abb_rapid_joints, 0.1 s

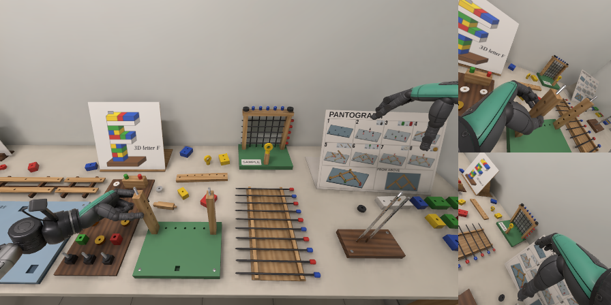R joints 31 59 8 101 77 -85 -15, 502 -398 1108, 13 7 -99, 89 44 14, 96, tips 15 -12 123, 21 106 124, 4 106 125, -13 107 122, -28 104 102. L joints -12 45 5 100 119 -49 -6, 428 240 899, -1 -94 -34, -100 1 0, 23, tips 16 -27 124, 24 -65 125, 6 -65 125, -10 -43 56, -22 -42 51. Torso joints 289. Base. Head 0 35. Camera 122 0 1354, 77 0 -64, 0 -100 0
T_ROB_R: MoveAbsJ [31.2,58.8,7.9,100.6,77.1,-85.5,-15.2], vmax, fine, tool0;
T_ROB_R: g_MoveTo 96.0;
T_ROB_R: Set_thumb [15.0,-12.0,123.1];
T_ROB_R: Set_index [21.1,105.6,124.2];
T_ROB_R: Set_middle [4.0,106.3,125.3];
T_ROB_R: Set_ring [-12.5,106.7,121.6];
T_ROB_R: Set_little [-28.2,104.4,102.2];
T_ROB_L: MoveAbsJ [-12.5,44.7,5.4,100.4,118.9,-48.5,-6.3], vmax, fine, tool0;
T_ROB_L: g_MoveTo 22.6;
T_ROB_L: Set_thumb [15.7,-27.2,124.3];
T_ROB_L: Set_index [23.8,-64.8,125.1];
T_ROB_L: Set_middle [6.2,-64.9,124.9];
T_ROB_L: Set_ring [-10.2,-42.6,56.0];
T_ROB_L: Set_little [-22.3,-42.2,51.0];
Set_torso [289.4];
Set_base [0.0,0.0,0.0];
Set_head [0.0,35.4];

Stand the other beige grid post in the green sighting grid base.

T_ROB_L: MoveAbsJ [-12.5,44.8,5.7,100.2,119.1,-48.8,-6.3], vmax, fine, tool0;
T_ROB_L: g_MoveTo 24.2;
T_ROB_L: Set_thumb [15.6,-25.7,124.3];
T_ROB_L: Set_index [23.8,-66.3,125.1];
T_ROB_L: Set_middle [6.2,-66.4,124.9];
T_ROB_L: Set_ring [-10.3,-42.9,56.0];
T_ROB_L: Set_little [-21.9,-42.2,51.0];
Set_base [0.0,0.1,0.0];
